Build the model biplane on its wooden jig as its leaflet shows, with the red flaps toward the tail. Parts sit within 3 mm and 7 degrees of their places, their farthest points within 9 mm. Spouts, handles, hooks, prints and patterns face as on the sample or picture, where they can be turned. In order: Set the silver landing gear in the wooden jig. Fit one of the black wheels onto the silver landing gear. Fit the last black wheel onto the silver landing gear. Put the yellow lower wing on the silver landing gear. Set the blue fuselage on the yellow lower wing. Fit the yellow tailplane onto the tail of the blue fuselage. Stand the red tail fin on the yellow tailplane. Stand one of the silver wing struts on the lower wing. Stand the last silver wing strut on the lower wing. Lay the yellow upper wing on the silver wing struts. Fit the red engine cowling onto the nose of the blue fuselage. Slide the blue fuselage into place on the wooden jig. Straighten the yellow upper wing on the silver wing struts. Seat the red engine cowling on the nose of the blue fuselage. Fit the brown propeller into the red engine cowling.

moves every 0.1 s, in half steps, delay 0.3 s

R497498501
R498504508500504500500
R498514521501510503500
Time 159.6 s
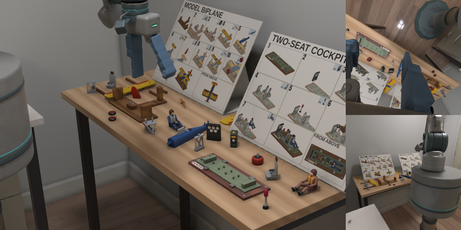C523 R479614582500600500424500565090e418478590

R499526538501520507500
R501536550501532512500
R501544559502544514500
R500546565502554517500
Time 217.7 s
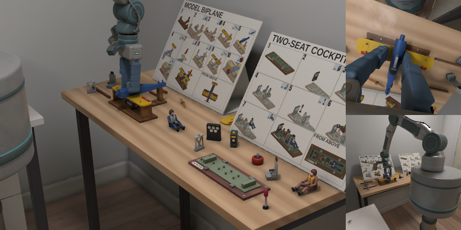C523 R459663691491599493445501584037e429517660

R524478528490458493500
R525478531489450490483
R525478531489444487500
R526478532487442486500
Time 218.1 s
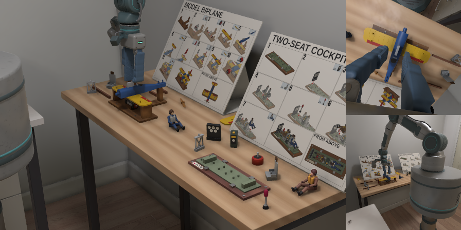C523 R461656694494599492438503578037e427515660

R527480530487442486500
R525482529489440487500
R525482529489440487500
R527480530489440487500
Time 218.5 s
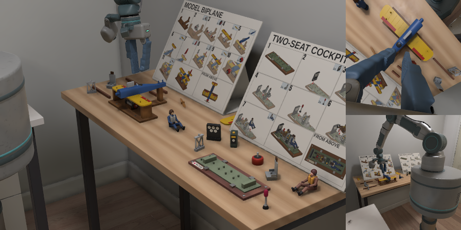C523 R468651702509598483412516544020e422516665

R526480532489442487500
R527480534489442486500
R527480534489446487500
R527480534490452488500
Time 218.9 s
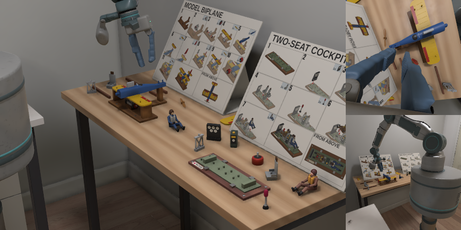C523 R474648708526595482404526501020e419517668

R526482532493462492500
R520484526495472493500
R511490514497486496500
hold
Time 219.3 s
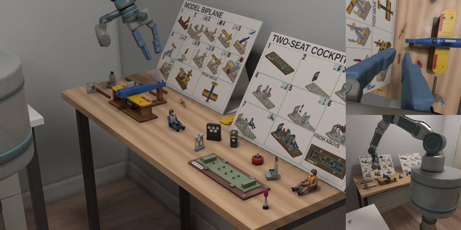C523 R480644716541590487414533461020e416517670

hold
hold
hold
B501500500
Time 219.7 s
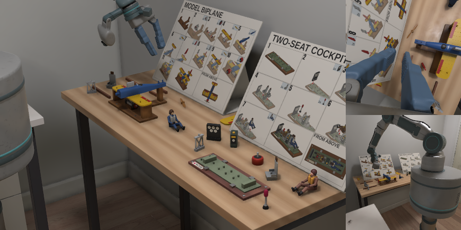C523 R483642720545589490421534449020e416517671

B509499500
B521498500
B532497500
B534497500
B526498500
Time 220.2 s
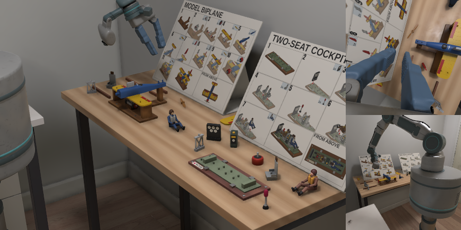C523 R484641721545589491421535450020e417518672

B512499500
R493490492501498498500
hold
hold
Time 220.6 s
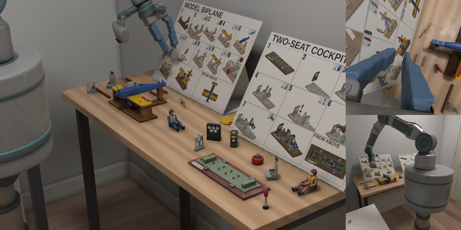C523 R494643731544589490421534450020e426518681

hold
hold
hold
R499494497
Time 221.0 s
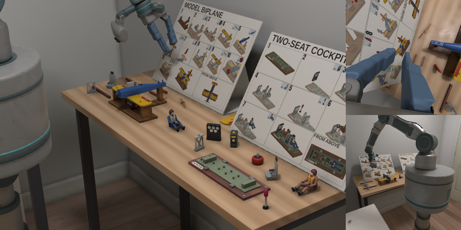C523 R493642730545589491421535449020e426517681

R499480497498498499500
R499462497497494496500
R500440500496488495500
R499428506495484493500
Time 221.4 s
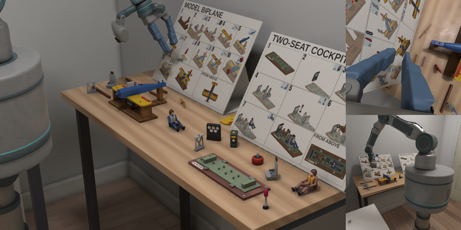C523 R493642730545589491421535449020e426517681

R496428534492476489500
R494438564487468486500
R492462597484460483500
R490486614482456482500
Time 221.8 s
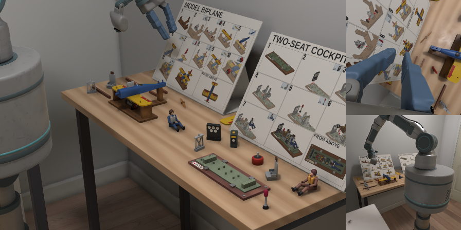C523 R493629731550586492428536440020e423510678

R488496622482452479500
R487496624481450476500
R488494622481448476500
R490500619482448477500
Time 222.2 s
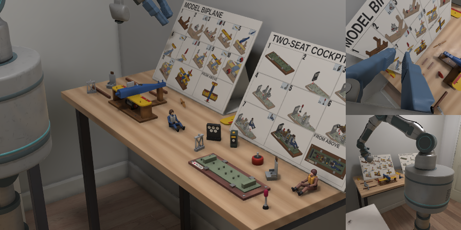C523 R492623753561579499454534418020e417514684

R493530596482448477500
R495566567482448477500
R499596533482450477500
R499612511486452479500
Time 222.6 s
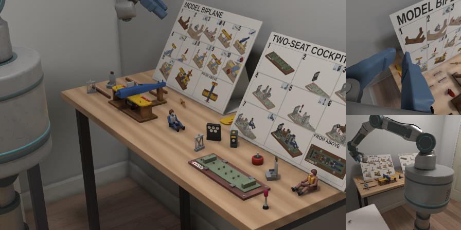C523 R489623779571569512492525403020e413528694

R498620499486458484500
R499618497487464486500
R499604497490472488500
R498586495493478492500
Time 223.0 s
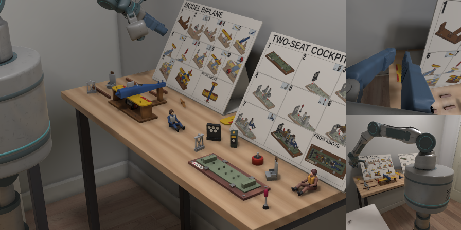C523 R489640786574561527525512404020e413542699

R498564495497486496500
R498548495499494497500
R500524496
hold
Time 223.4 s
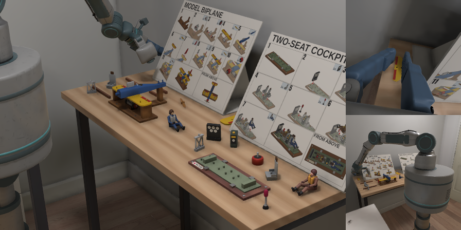C523 R489664787572557539547500412020e416558700

R500496496
hold
hold
hold
hold
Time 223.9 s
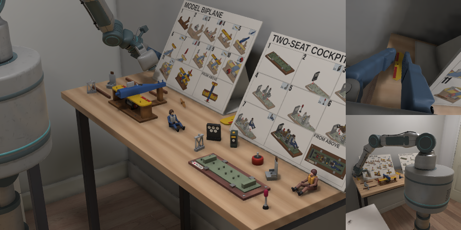C523 R489669786572557540548500412020e416564700

R501496494
hold
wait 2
R498512504
R495528509500498500500
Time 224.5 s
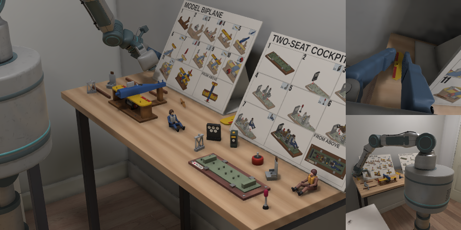C523 R489669786572557540548500412020e416564700

R495530506
R497518501
R499508497
R500506496
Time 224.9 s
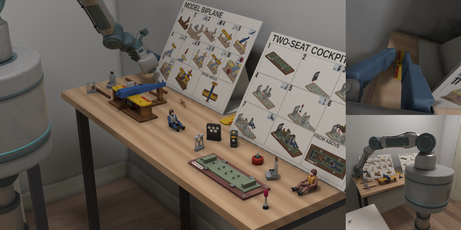C523 R489674788572557540549499413020e416568700

hold
R498504495
R492504489
R481504484
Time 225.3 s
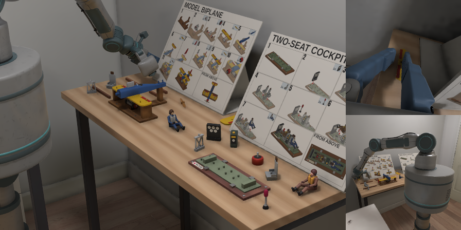C523 R489675788572556540549500413020e416572700

R468504474
R460504468
R454504463
R449504460
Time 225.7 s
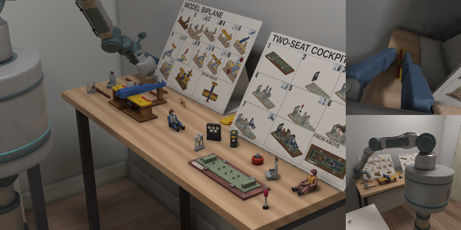C523 R487675787572556541549500413020e415570700

R447504459
R449504460
R456504464
R464504470
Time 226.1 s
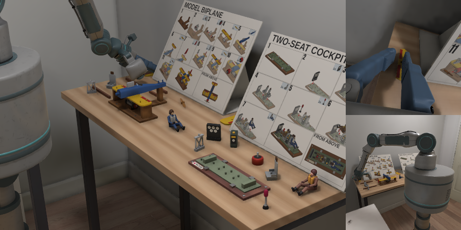C523 R478675781572556541549500413020e412563702

R479504480
hold
R497496492
R499488493
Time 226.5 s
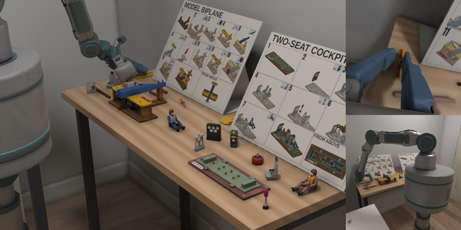C523 R469675775572555541549500413020e407558703

R503472490
R506462488
R505472487
R502488492
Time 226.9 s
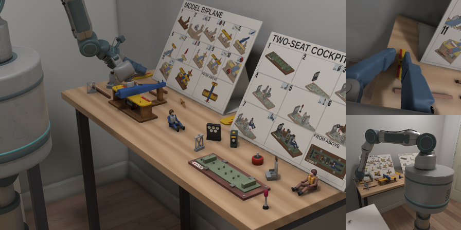C523 R468675774572556540549500413020e407556703

hold
hold
hold
R500496496493500510500
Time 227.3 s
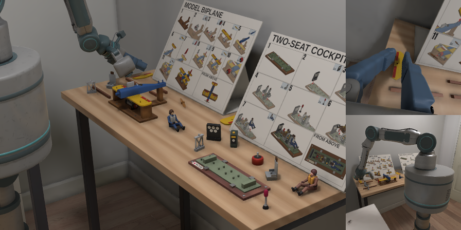C523 R469670772572557540549500413020e408551702

R501494494485500517500
R504490493479500523500
R500494491475500526500
R498492495478500525500
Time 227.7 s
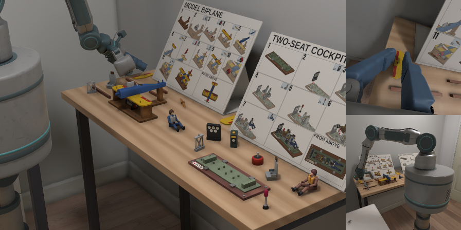C523 R469670772569561538549499413020e408550702

R497494496480500521500
R498496495481498519500
R497496492484498519519
R498494490484500519500
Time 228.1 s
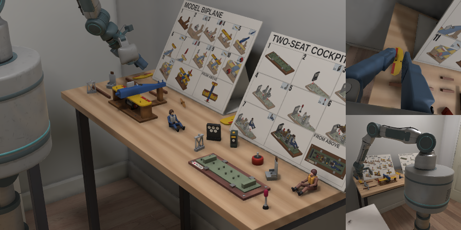C523 R469669771558577527550493414020e411544700

R500494491481500519500
R497494492477500522500
R496494491475500526500
R496492491477498526500
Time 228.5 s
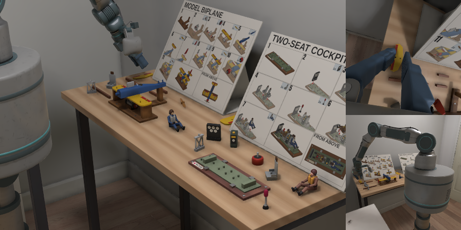C523 R469669770548586518551489415020e413544699

R497492492482498522500
R503504490491500513500
R508514493497500505500
hold
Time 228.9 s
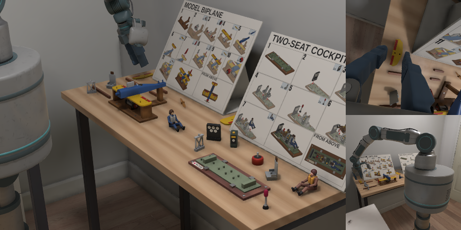C523 R468668770532595503554484418039e417549698

R502500496500500500500
hold
R500498496
R501500498
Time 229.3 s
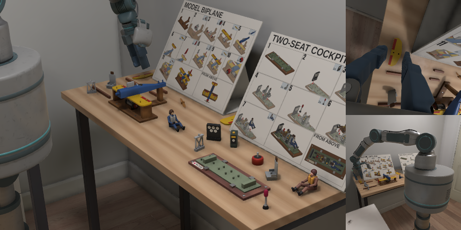C523 R469670769526597498556484418039e419554698

R502510496
R502520496
R505524496
R504524497501500498500
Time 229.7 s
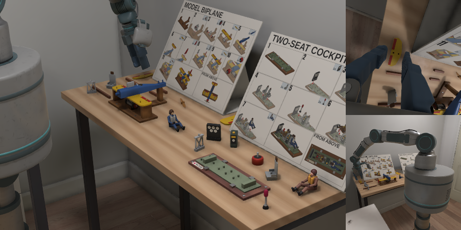C523 R469670769526597498555483418039e419555698

R503522495
R502516496500500500494
R502510496500500500500
R501506498
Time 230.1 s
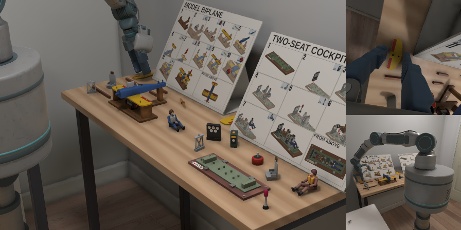C523 R470676769526596498555483418039e419560698

hold
R500504500
R501506498
R499504497501500498491
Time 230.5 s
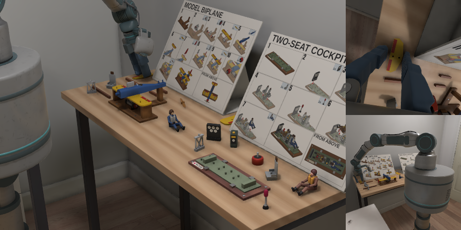C523 R470678769526597498556484419038e419563698

hold
hold
R501504494
R501504494500500500493
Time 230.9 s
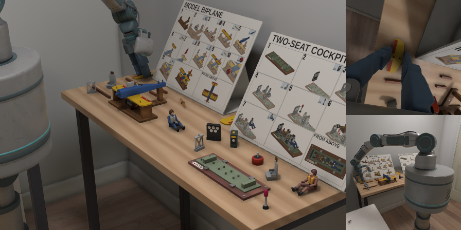C523 R470679769526596499556484419028e419563699

R501504494500500500504
hold
hold
hold
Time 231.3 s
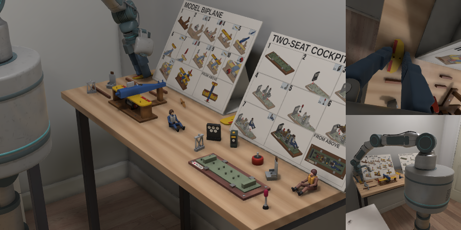C523 R470679769527596499556483418028e419563699

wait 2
R500500496
R500494496
R500486496
R500472496
R500456496500502500500
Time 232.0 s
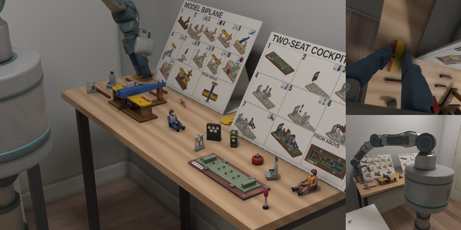C523 R470679769527596498555483418028e419563699

R498442495500506500500
R499424493500516500500
R500408487499528502500
R506402467497542501500
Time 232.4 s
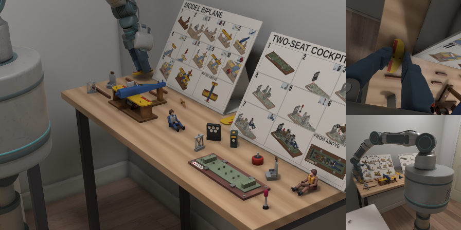C523 R470673769527596498555483418028e419558698

R512406443497554501500
R516426416497560501500
R520448400497562501500
R520468396497564501500
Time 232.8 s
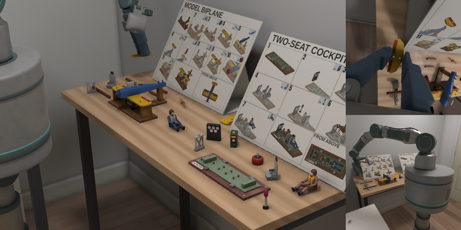C523 R471654765526596492534483407028e419545697

R520478396498564499500
R520488396498564499500
R520492396499564502500
R520496391499564502500
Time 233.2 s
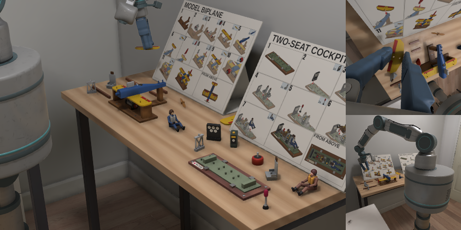C523 R474645747520596482495483402028e423530690

R521500389497562501500
R522506388497558501500
R520516391498554499500
R516532413500542500500
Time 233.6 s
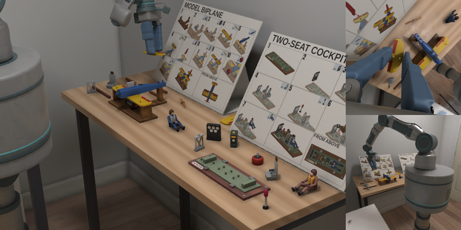C523 R479644722508596474446482418028e429522681

R509546444500530500500
R503550472498516499500
R500542491498506499500
R498522499
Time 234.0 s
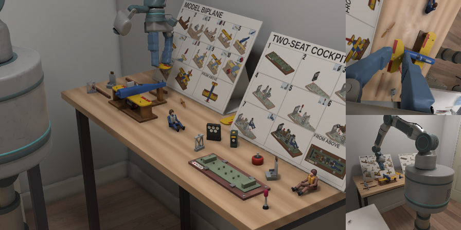C523 R484649703498596473421482442028e438519672

hold
hold
hold
R497498501
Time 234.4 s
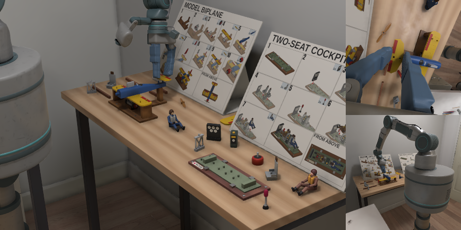C523 R484657701497596472418481446028e441525673

hold
R496500503
R496498503
hold
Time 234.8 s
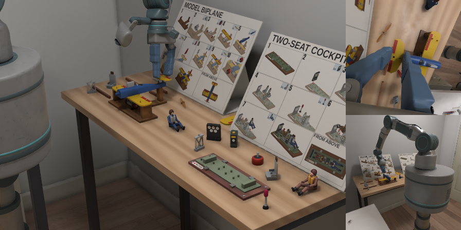C523 R484657701497596472418481446028e441525673

hold
hold
R497502496503500499500
R497506494
R498506495
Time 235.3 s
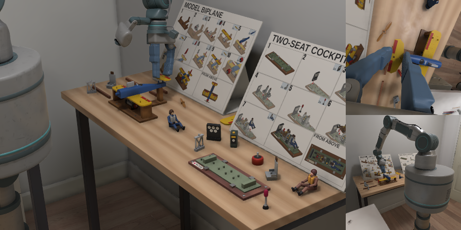C523 R484657701497596472418481446028e441525673

R499504497
R498502499
R498504499
R498506499
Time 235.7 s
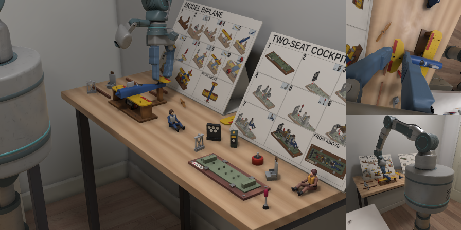C523 R484658701497596473418482446028e441525673

R498508499
R496510498
R496512498
R497512496
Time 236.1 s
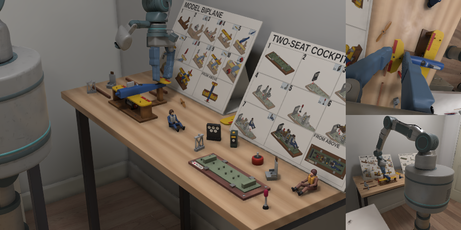C523 R484659701497596473418482446028e442526673

R497512496
R497510496
R497510496
hold
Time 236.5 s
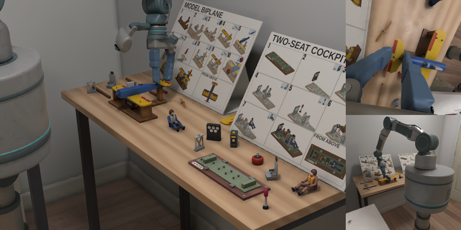C523 R484661701497596473418482446028e442527674

hold
R497504496
R497500496498500499510
R497498496
hold
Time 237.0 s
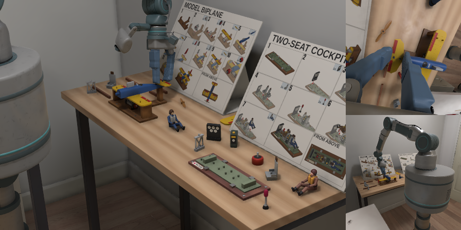C523 R484661701497596473418483446028e442528674

R498498499
hold
hold
hold
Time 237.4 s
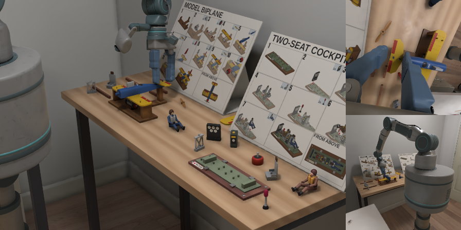C523 R484662701497596472418482446038e442528674

hold
R499496497
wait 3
R498496499
R496490498
R498480499
R496472503
